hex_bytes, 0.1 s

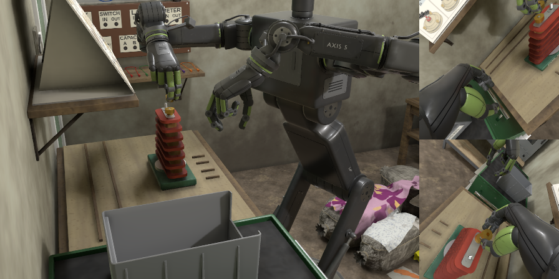R -107 374 1173, 0 100 0, 34 0 -94, 17, tips 15 31 124, 24 62 125, 5 64 125, -10 42 56, -22 42 51. L 44 376 961, 0 100 0, 100 0 4, 35, tips 15 -22 125, 24 -72 125, 6 -72 125, -10 -40 66, -21 -39 60. Base. Camera 630, 0 40 92, 100 1 0

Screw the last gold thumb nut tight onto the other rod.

7BD76082181580179AF848008008008008008008008008008008008008008008008057FE7FE800800800A38800800800800800800800800800800800800800800800800800800
